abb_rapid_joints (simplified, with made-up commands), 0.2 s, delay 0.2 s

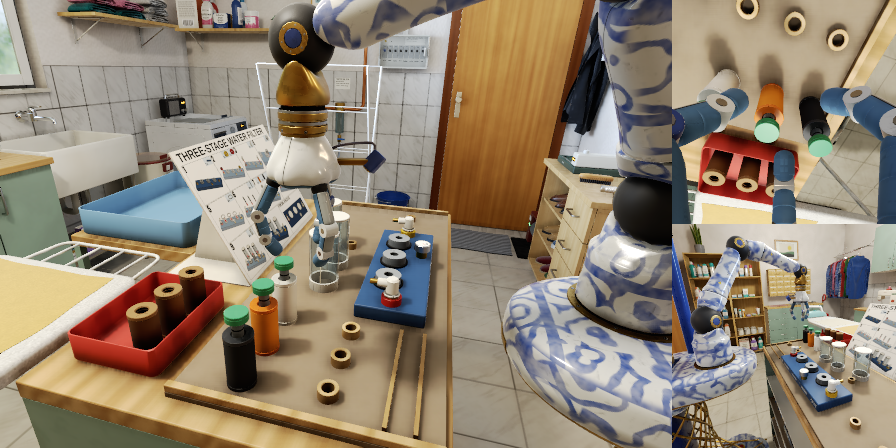R joints -44 30 -35 88 18 69 -73, 521 163 197, -1 0 -100, 18 98 0, 60, tips 0 -38 147, 33 19 146, -33 19 147. Torso joints 557. Base. Camera 349 614 422, 26 -89 -37, -96 -28 2
MoveAbsJ [-44.5,29.6,-35.3,87.8,17.8,68.7,-73.5], v10, fine, tool0;
g_MoveTo 59.6;
Set_thumb [0.0,-37.6,146.5];
Set_index [33.1,19.2,146.5];
Set_middle [-32.6,19.0,146.6];
Set_torso [557.5];
Set_base [0.0,0.0,0.0];

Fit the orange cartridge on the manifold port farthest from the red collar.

MoveAbsJ [-40.2,38.0,-35.0,79.8,22.0,69.6,-66.7], v200, fine, tool0;
g_MoveTo 59.5;
Set_thumb [0.0,-37.1,146.8];
Set_index [33.2,19.2,146.4];
Set_middle [-32.9,19.3,146.4];
Set_base [0.1,0.2,0.0];
